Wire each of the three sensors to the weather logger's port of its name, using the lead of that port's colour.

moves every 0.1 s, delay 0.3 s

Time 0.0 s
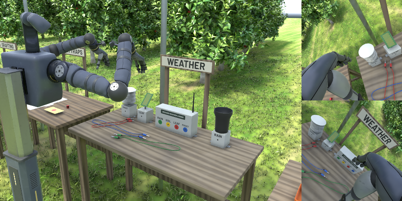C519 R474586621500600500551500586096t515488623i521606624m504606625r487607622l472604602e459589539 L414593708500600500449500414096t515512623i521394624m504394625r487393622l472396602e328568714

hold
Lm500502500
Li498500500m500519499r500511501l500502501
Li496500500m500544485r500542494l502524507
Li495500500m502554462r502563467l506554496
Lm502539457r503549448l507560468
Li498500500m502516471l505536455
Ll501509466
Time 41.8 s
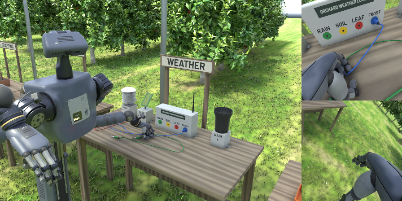C519 R422604403500600500589500454096t515488623i521606624m504606625r487607622l472604602e340607414 L495702642533591476440500420012t517472607i518434608m506456574r490460566l478461560e386659611

L502490511
L497485513
L488487522
L480492530
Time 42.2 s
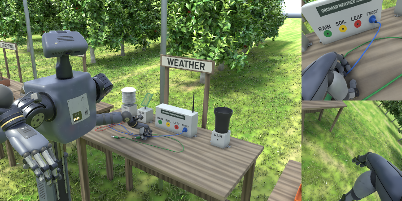C519 R422604403500600500589500454096t515488623i521606624m504606625r487607622l472604602e340607414 L493701642533591476440500420012t517472607i518434608m506456574r490460566l478461560e384656615

L477498533e485480510
L479502530e488484507
L487503518
hold
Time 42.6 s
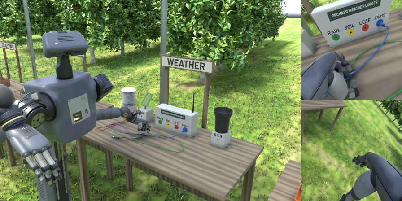C519 R422604403500600500589500454096t515488623i521606624m504606625r487607622l472604602e340607414 L487696652533591476440500420012t517472607i518434608m506456574r490460566l478461560e379648621

hold
hold
hold
hold
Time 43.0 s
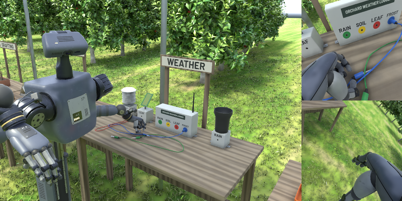C519 R422604403500600500589500454096t515488623i521606624m504606625r487607622l472604602e340607414 L483697658533591476440500420012t517472607i518434608m506456574r490460566l478461560e377646622

L510505502500498500500
L517509503500496500500
L513510501
L505510500
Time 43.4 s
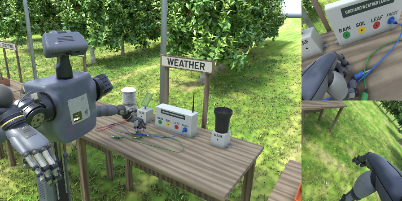C519 R422604403500600500589500454096t515488623i521606624m504606625r487607622l472604602e340607414 L484698658533591476441500419012t517472607i518434608m506456574r490460566l478461560e378647622

L499510499
L497509497
L498508497
L499507499
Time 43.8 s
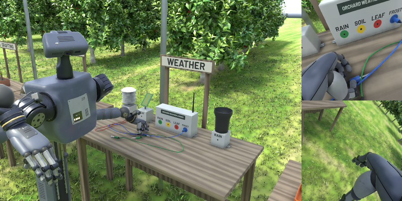C519 R422604403500600500589500454096t515488623i521606624m504606625r487607622l472604602e340607414 L488702659534591477443500418012t517472607i518434608m506456574r490460566l478461560e382651621

L500505500t501501500
Lt500501500
hold
L500502500
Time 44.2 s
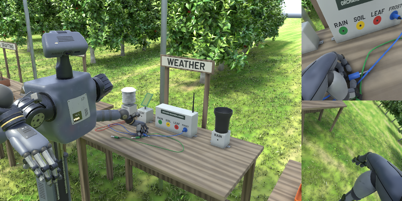C519 R422604403500600500589500454096t515488623i521606624m504606625r487607622l472604602e340607414 L487705658534591477443500418012t518472606i518434608m506456574r490460566l478461560e382652620

hold
Lt500497501i500504500
Lt500496501i500505500
Li500505500
Lt500496500i501505500
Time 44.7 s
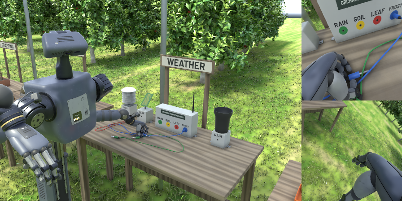C519 R422604403500600500589500454096t515488623i521606624m504606625r487607622l472604602e340607414 L487705658534591477443500418012t518472606i518434608m506456574r490460566l478461560e382652620

Li501505500
Lt499497500i500505500
Li500505500
Lt500497499i501503499l501500499
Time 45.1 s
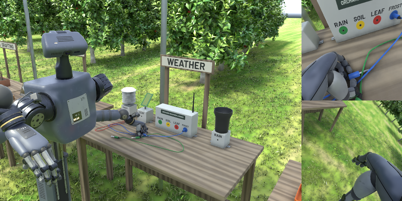C519 R422604403500600500589500454096t515488623i521606624m504606625r487607622l472604602e340607414 L487705658534591477443500418006t518469606i518441608m507456574r490460566l478461560e382652620

Lt500493497i501506497m500500497r500500497l501500497
Lt500490495i502509494
Li502509495m500500497r500500497l501500497
Lm500500497r500500497l501499497
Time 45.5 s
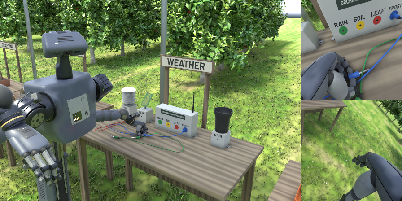C519 R422604403500600500589500454096t515488623i521606624m504606625r487607622l472604602e340607414 L487705658534591477443500418003t518468607i519443608m507456574r490460566l479461559e382652620

Lm500500497
Lm500500497r500500497l500500498
Lm500500497r500499497l500500498
hold
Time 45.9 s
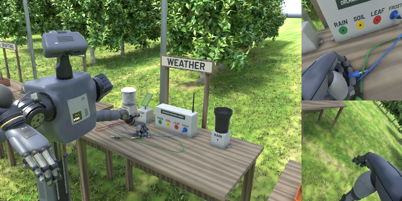C519 R422604403500600500589500454096t515488623i521606624m504606625r487607622l472604602e340607414 L487705658534591477443500418001t518466606i520443608m507456570r490460561l479461555e382652620

L499501502m500500497r500499498l500499498
L495499507
L489497513
L484493518t500492496i500510495m500499498r500499499l500499499
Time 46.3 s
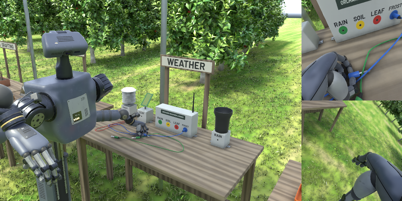C519 R422604403500600500589500454096t515488623i521606624m504606625r487607622l472604602e340607414 L487705658534591477443500418001t518466606i520443608m507456566r490459558l479460553e382652620

L481488521t500494498i499507497
L480478522500498500500t500497499i500505498r500499499l500499499
L481469523500496500500
L480469527501491499500i501506497m500500501l501500501e489489497
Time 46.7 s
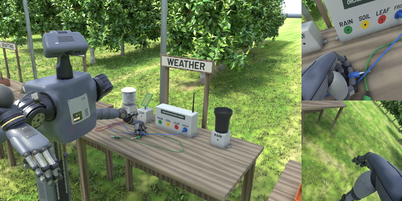C519 R422604403500600500589500454096t515488623i521606624m504606625r487607622l472604602e340607414 L482703664533591477443500418002t518466606i519443608m507456563r490458557l478459551e377645623

L479473532502486499500r500499501e495505486
L478477534502483499500t501495498e501516482
L478480534502482499500t500494497i501507496r499500500e505517485
L478483531502481500500i502508496r499500499l500500499e505513490
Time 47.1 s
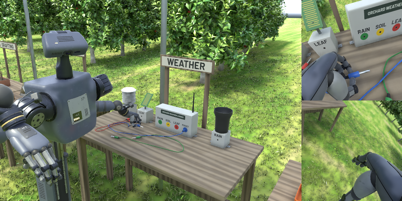C519 R422604403500600500589500454096t515488623i521606624m504606625r487607622l472604602e340607414 L473691675536591481452501412003t518467607i518443609m507455563r490458556l478459551e373641623

L479486529502481500500t501492496m500500499e505509494
L481489525502482500500i502509495
L481491522502482500500r500499499
L481494520502482500500t501492496
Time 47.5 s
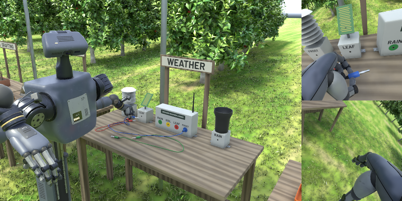C519 R422604403500600500589500454096t515488623i521606624m504606625r487607622l472604602e340607414 L463682689540591494477504403002t517467607i519443609m507455564r490457557l478459551e375646618

L482496517502482500500t500495497i500506497
L483498515503482500500
L484500514503482500500t501496498
L484502514502482501500i501506497m500500501r500500501
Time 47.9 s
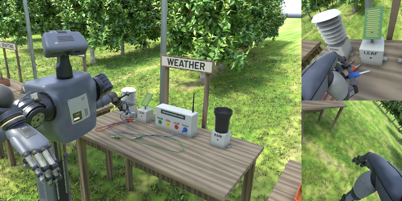C519 R422604403500600500589500454096t515488623i521606624m504606625r487607622l472604602e340607414 L455679699540591508504507400002t517466607i519443609m507455563r490457556l478459551e378650616

L484503514502482501500l500500501
L484505515502482501500t500496498
L485507516502482501500
L486510517502482501500m500500501r500501500
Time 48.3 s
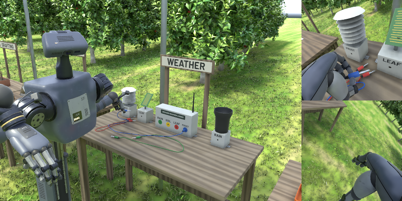C519 R422604403500600500589500454096t515488623i521606624m504606625r487607622l472604602e340607414 L447679706536591521530510405002t518467607i518443609m507455563r490457556l478459551e383656614

L486512517502482501500
L487514518502482501500e519508507
L487517520502482502500
L490518522502483502500t500495498
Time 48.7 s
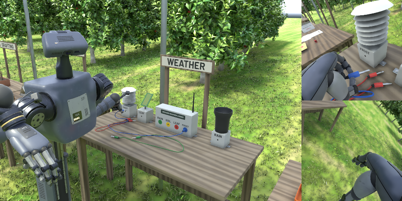C519 R422604403500600500589500454096t515488623i521606624m504606625r487607622l472604602e340607414 L440682713528590532554513417002t518467607i518443609m507455564r490457557l478459552e391661615

L494518522502485501500m500500499
L500515520501490501500t500494497i501507496r500499499
L505511517501494501500i502508496l501500499
L505506510i502507496
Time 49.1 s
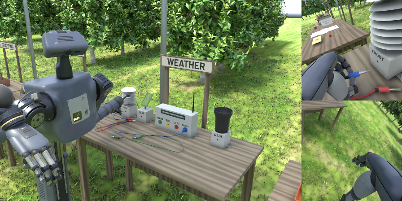C519 R422604403500600500589500454096t515488623i521606624m504606625r487607622l472604602e340607414 L435690722517590541573516434002t517467607i518443609m507455564r490458557l478459552e401664620

Lt501496498i501506497
Ll500500501
Lr500500501
Lm500500501
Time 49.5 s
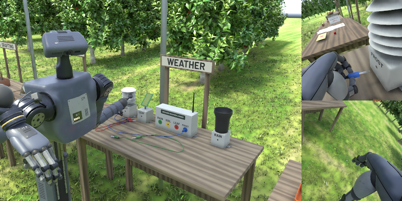C519 R422604403500600500589500454096t515488623i521606624m504606625r487607622l472604602e340607414 L436694728512590543578517440002t517467607i519443609m507455563r490457556l478459551e406664624

hold
L503501503500496500500
L505501505500493499500
L508500507501493499500
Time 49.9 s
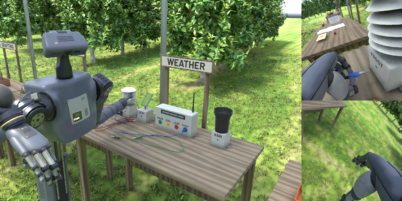C519 R422604403500600500589500454096t515488623i521606624m504606625r487607622l472604602e340607414 L436694728513590543578518440002t517467607i518443609m507455564r490457557l478459552e406664624

L508500508501495500500
L508499509500497500500
L507500508
hold
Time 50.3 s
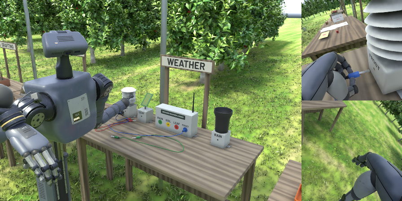C519 R422604403500600500589500454096t515488623i521606624m504606625r487607622l472604602e340607414 L438694731510589544583517447002t517467607i518443609m507455564r490457557l478459552e413664627

L504499504t501495498
Lt501494497i501507496m500500499r500500499l500500499
Lt501493497i502508496
Lt501494497
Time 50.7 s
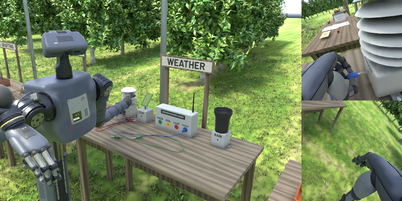C519 R422604403500600500589500454096t515488623i521606624m504606625r487607622l472604602e340607414 L439694733509589544584517449002t517467606i518443609m507455564r490457557l478459552e415663629

Lt502493497
Lt502492496i501509495m500500499r500500499
Lt502493497
Lt501496498i500506497
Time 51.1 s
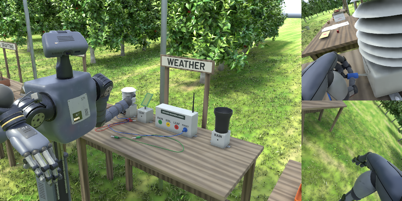C519 R422604403500600500589500454096t515488623i521606624m504606625r487607622l472604602e340607414 L440694733509589544584517449002t517466607i519443609m507455563r490457557l478459551e415663630

Lm500500501
Lt501495498i501507497
Li501506497r500500501
Lt501496498l501500501
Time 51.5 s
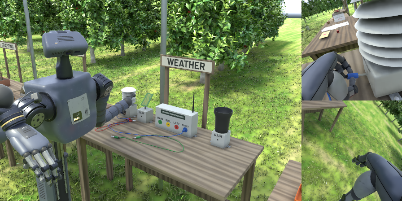C519 R422604403500600500589500454096t515488623i521606624m504606625r487607622l472604602e340607414 L440694733509589544584517449002t517467607i518443609m507455563r490457556l478459551e415663630

hold
Lt501495498m500500501
L497501497t501494497i502507496
L491501489500501500500t501496498i501506497e486503490
L484501481499504499500e475504482
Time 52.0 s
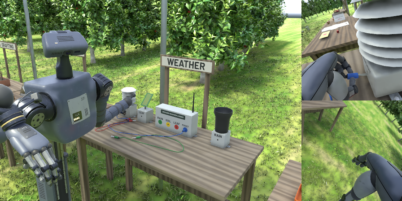C519 R422604403500600500589500454096t515488623i521606624m504606625r487607622l472604602e340607414 L440694733509589544584517449002t517467607i518443609m507455564r490457557l478459552e415663630

L479502476497510498500
L479503477496515498500
L483504482496517498500
L487504486496518497500
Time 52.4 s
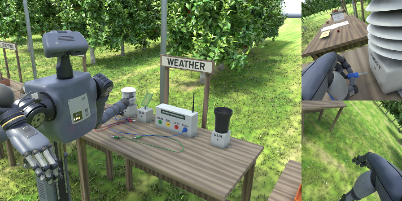C519 R422604403500600500589500454096t515488623i521606624m504606625r487607622l472604602e340607414 L434695726513590542580515442003t518467607i518443609m507455564r490457557l478459552e406664622

L488504488496518497500
L489504489496518497500t500495498
L489505489495517497500
L489507490496516497500t500494497i501507496m500500499
